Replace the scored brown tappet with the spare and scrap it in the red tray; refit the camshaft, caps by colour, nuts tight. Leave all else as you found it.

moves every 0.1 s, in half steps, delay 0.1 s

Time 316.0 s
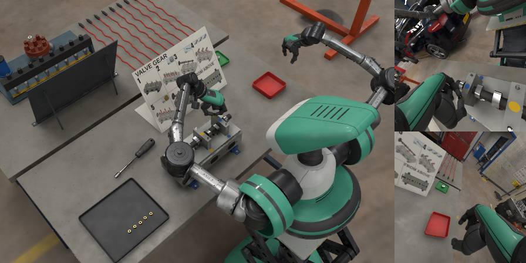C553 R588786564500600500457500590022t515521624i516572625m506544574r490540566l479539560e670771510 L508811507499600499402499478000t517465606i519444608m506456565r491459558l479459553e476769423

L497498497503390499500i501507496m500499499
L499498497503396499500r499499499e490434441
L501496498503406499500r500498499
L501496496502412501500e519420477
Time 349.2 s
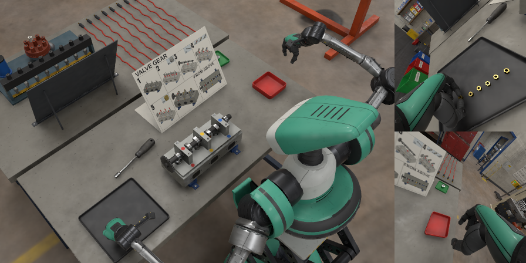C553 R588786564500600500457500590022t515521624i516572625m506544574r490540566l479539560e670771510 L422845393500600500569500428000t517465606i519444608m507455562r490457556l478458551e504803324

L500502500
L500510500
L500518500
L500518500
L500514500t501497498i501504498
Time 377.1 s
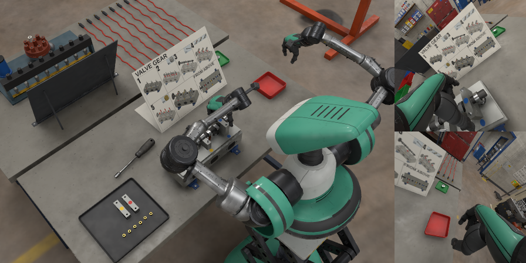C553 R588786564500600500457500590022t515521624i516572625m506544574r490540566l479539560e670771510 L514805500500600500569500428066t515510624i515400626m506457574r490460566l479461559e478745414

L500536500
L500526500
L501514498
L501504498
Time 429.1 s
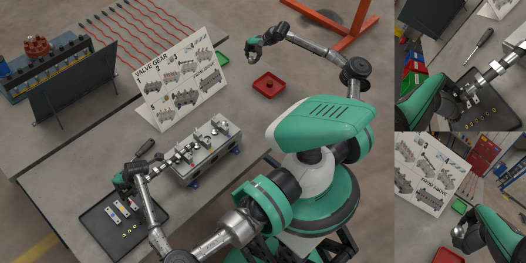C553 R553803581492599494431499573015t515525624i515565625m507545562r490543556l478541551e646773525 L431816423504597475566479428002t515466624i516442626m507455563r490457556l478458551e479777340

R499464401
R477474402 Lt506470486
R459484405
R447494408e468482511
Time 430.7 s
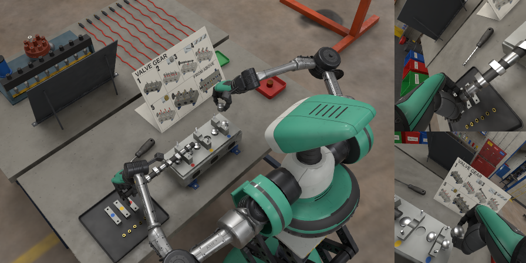C553 R511795501493599493431500572015t515525624i515565625m507545562r490543556l478541551e604761526 L431816423504597475566479428002t515466624i516442626m507455563r490457556l478458551e479777340

R455512432
R465524446
R481534470
R494536487
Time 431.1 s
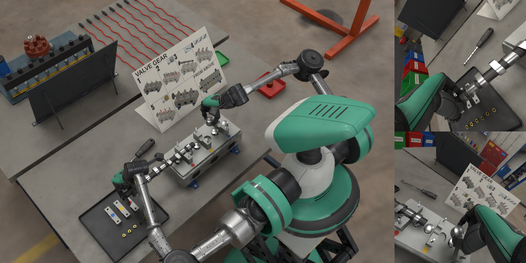C553 R501799488493599493431500572015t515525624i515565625m507545562r490543556l478541551e592761522 L431816423504597475566479428002t516466624i516442626m507455563r490457556l478458551e479777340

R501526496
R503514499
hold
hold
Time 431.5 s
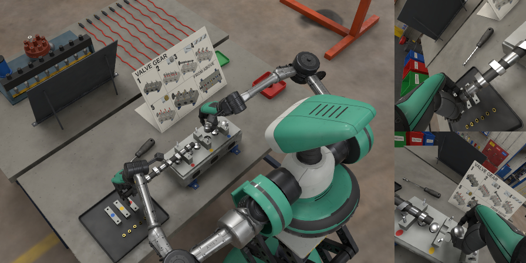C553 R501804487492599493431500572015t515525624i515565625m507545562r490543556l478541551e592762522 L431816423504597475566479428002t515466624i516442626m507455563r490457556l478458551e479777340

hold
R504516501
R502534501500502500500
R503544499
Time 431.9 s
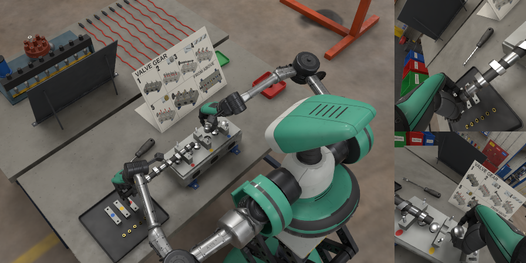C553 R501805487492599493431500572015t515525624i515565625m507545562r490543556l478541551e592763522 L431816423504597475566479428002t515466624i516442626m507455563r490457556l478458551e479777340

R501544498499502502500t502512498
R503540499
R502532501
R502522501
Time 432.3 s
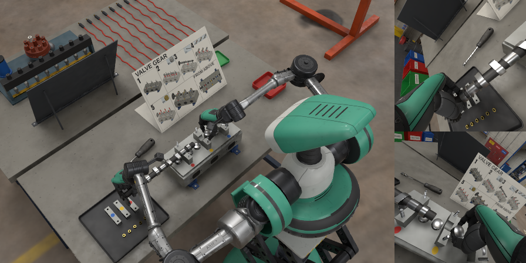C553 R501815487492599493432500573015t516525624i515565625m507545562r490543556l478541551e592767523 L431816423504597475566479428002t515466624i516442626m507455563r490457556l478458551e479777340

R503516499
R503512499
R503512499
R503514499
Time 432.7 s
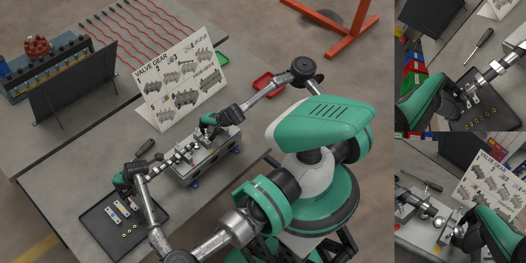C553 R500819487491599493432499573014t516525624i515565625m507545562r490543556l478541551e591769523 L431816423504597475566479428002t515466624i516442626m507455563r490457556l478458551e479777340

R503516499
R503514499
R503510499
R505508498
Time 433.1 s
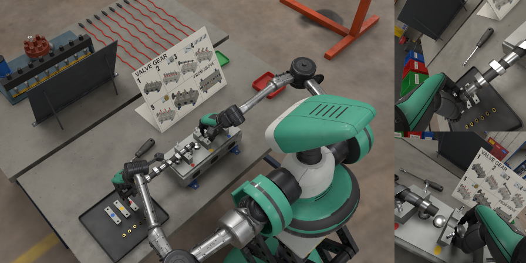C553 R500821488491599493432499574014t516526624i515565625m507545562r490543556l478541551e591770523 L431816423504597475566479428002t515466624i516442626m507455563r490457556l478458551e479777340

hold
R503506497
Rt500510497
hold
R502504501
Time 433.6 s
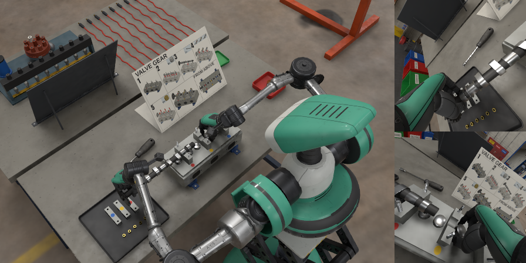C553 R500821488491599493432499573014t516527624i515566625m507545562r490543556l478541551e591770523 L431816423504597475566479428002t515466624i516442626m507455563r490457556l478458551e479777340

R499502502
R499500497
R500500494
R503500493
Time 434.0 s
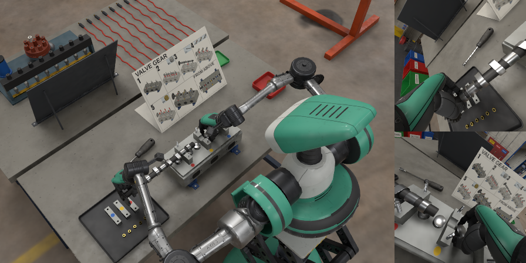C553 R500821488491599493432500574014t515526624i515565625m507545562r490543556l478541551e591770523 L431816423504597475566479428002t515466624i516442626m507455563r490457556l478458551e479777340

R505500491
R509502493
R510502495
R511502500
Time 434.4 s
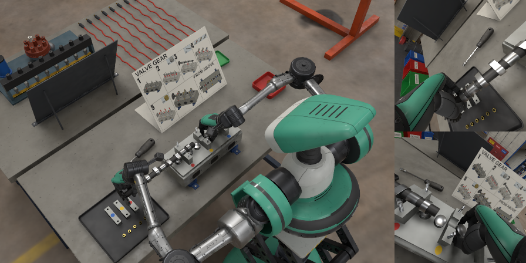C553 R500821487491599493432499574013t515527623i515567626m507545562r490543556l478541551e591770523 L431816423504597475566479428002t515466624i516442626m507455563r490457556l478458551e479777340

R507502503t501508498
R505502504
R502502505
R499502502
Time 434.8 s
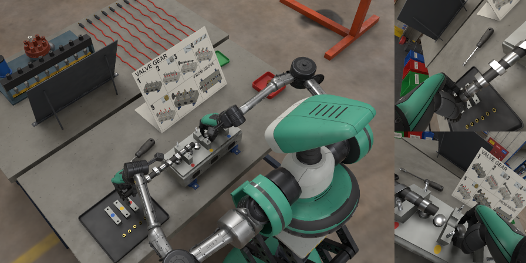C553 R501821488491599493432499573013t516527623i515567626m507545562r490543556l478541551e592770523 L431816423504597475566479428002t516466624i516442626m507455563r490457556l478458551e479777340

R498500499
R498500495
R498502493
R504502495
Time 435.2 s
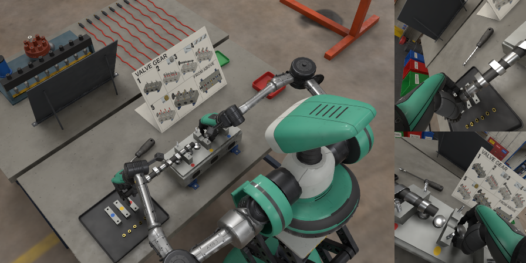C553 R500821488491599493432500573014t515526623i515565625m507545562r490543556l478541551e591770523 L431816423504597475566479428002t515466624i516442626m507455563r490457556l478458551e479777340

R507504498
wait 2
Rt501505499i501493498
Rt499500500i500499500
Rt500499500i500501500
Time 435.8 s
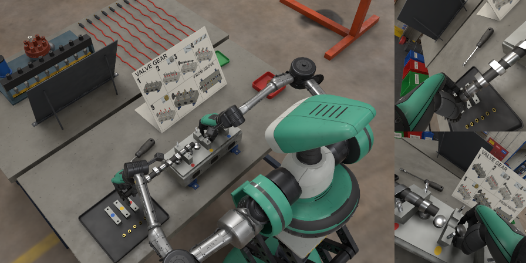C553 R500821487491599493432499573016t515525624i515567625m507545562r490543556l478541551e591770523 L431816423504597475566479428002t515466624i516442626m507455563r490457556l478458551e479777340

Rt500498500i500501500
Rt500498500i500502500
R504504500t500497500i500503500
Rt500495500i500508500m500499504r500499504l500500502
Rt500497500i499509500m500498507l500499503
Rt500497501i499509500m500499508r500498507l501498506
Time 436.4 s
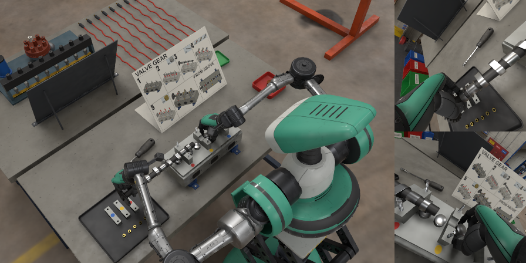C553 R500821487491599493432499573020t515522623i516569625m507545563r490543557l478541551e591770523 L431816423504597475566479428002t515466624i516442626m507455563r490457556l478458551e479777340

Rm499500506 Lt505471487
R502504501t500497501m499500505r500501503l500500503
Rt500498501i500503501r500500503l500500503
Rt500504500i500495500m500500501r500499502l500500502
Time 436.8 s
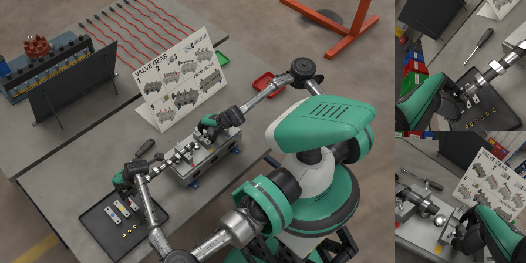C553 R500821487491599493432500573025t515521624i515578625m506543573r490541564l479540558e591770523 L431816423504597475566479428002t515466624i516442626m507455563r490457556l478458551e479777340

Rt501508499i501490499m500500497r500499499l501500499
Rt501510498i501488498r500500497
Rt501507499i501493499m500500497l501500497
R501498503t500493501i500504501m500500502r500500502l500500502
